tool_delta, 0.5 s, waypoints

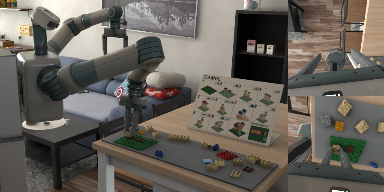R -59 613 1646, -10 98 -14, 80 -1 -60, 30. L -165 343 2157, 0 100 0, 86 0 -51, 128. Base. Camera 1546, 0 26 97, 100 -1 0

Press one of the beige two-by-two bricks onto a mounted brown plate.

R500501510501500501470 L500500500500501501500 B500501500
